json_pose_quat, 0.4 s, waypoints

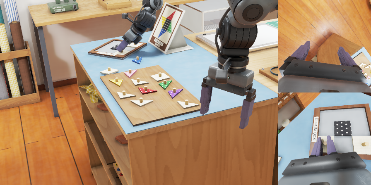R 367 -560 37, 53 -45 -72, -65 -76 0, 19. L 387 455 179, 13 -2 -99, 55 -83 9, 94. Base. Camera 815 1188 653, -26 -86 -43, -95 32 -7
{"right": {"position": [0.367, -0.560, 0.037], "rotation": [0.131, 0.870, -0.321, 0.350], "gripper": 0.019}, "left": {"position": [0.387, 0.455, 0.179], "rotation": [0.030, 0.954, 0.292, 0.057], "gripper": 0.094}, "base": [0.000, 0.000, 0.000]}

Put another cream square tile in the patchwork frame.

{"right": {"position": [0.371, -0.552, 0.057]}}
